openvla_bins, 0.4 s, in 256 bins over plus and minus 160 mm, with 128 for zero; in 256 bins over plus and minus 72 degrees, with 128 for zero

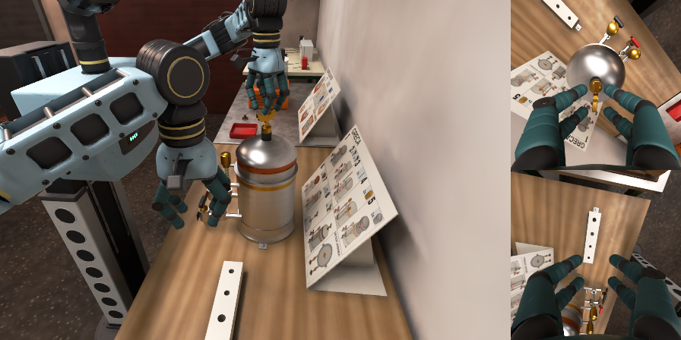R -94 68 453, 1 84 55, -100 5 -5, 36, tips 19 -26 131, 19 26 131, -19 26 131, -19 -26 131. L 26 -160 688, 1 84 55, -59 -43 68, 22, tips 19 19 131, 19 -19 131, -19 -19 131, -19 20 131. Base. Camera 634, -2 -84 -55

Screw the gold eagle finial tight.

128 128 128 128 128 128 82 128 128 128 128 128 128 128 128 128 128 128 128 129 127 128 127 58 82 49 128 128 128 128 128 128 128 128 128 128 128 128 128 128 128
